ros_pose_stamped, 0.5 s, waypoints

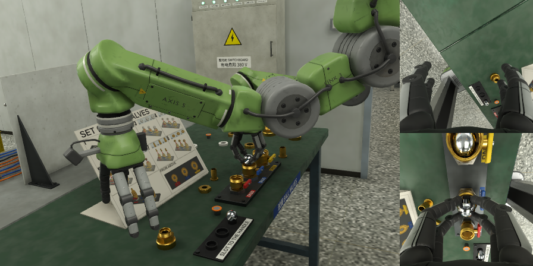R 427 -179 85, 0 0 -100, -100 0 0, 14, tips 18 -15 146, 18 15 146, -18 15 146, -18 -15 146. L 414 433 215, 0 0 -100, 86 -51 0, 126, tips 18 74 147, 18 -74 147, -18 -74 147, -18 74 147. Base. Camera -11 891 532, 48 -83 -29, -88 -48 -8
right_pose: {position: {x: 0.4266, y: -0.1792, z: 0.0851}, orientation: {x: 0.706, y: -0.709, z: 0.000, w: 0.002}}
right_gripper: {position: 0.0141}
right_thumb: {thumb_x: 0.0184, thumb_y: -0.0150, thumb_z: 0.1462}
right_index: {index_x: 0.0184, index_y: 0.0151, index_z: 0.1458}
right_middle: {middle_x: -0.0184, middle_y: 0.0147, middle_z: 0.1460}
right_ring: {ring_x: -0.0184, ring_y: -0.0150, ring_z: 0.1455}
left_pose: {position: {x: 0.4138, y: 0.4329, z: 0.2146}, orientation: {x: 0.868, y: 0.496, z: 0.000, w: 0.001}}
left_gripper: {position: 0.1261}
left_thumb: {thumb_x: 0.0184, thumb_y: 0.0740, thumb_z: 0.1466}
left_index: {index_x: 0.0184, index_y: -0.0741, index_z: 0.1465}
left_middle: {middle_x: -0.0184, middle_y: -0.0741, middle_z: 0.1465}
left_ring: {ring_x: -0.0184, ring_y: 0.0741, ring_z: 0.1465}
base: {forward: 0.0000, left: 0.0000, turn_left: 0.000}

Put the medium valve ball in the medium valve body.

right_pose: {position: {x: 0.4261, y: -0.1794, z: 0.0830}, orientation: {x: 0.706, y: -0.708, z: 0.000, w: 0.002}}
right_gripper: {position: 0.0001}
right_thumb: {thumb_x: 0.0179, thumb_y: -0.0099, thumb_z: 0.1442}
right_index: {index_x: 0.0184, index_y: 0.0082, index_z: 0.1435}
right_middle: {middle_x: -0.0184, middle_y: 0.0074, middle_z: 0.1432}
right_ring: {ring_x: -0.0184, ring_y: -0.0081, ring_z: 0.1429}
left_pose: {position: {x: 0.4139, y: 0.4327, z: 0.2146}, orientation: {x: 0.868, y: 0.496, z: 0.000, w: 0.001}}
base: {forward: -0.0001, left: 0.0002, turn_left: 0.000}
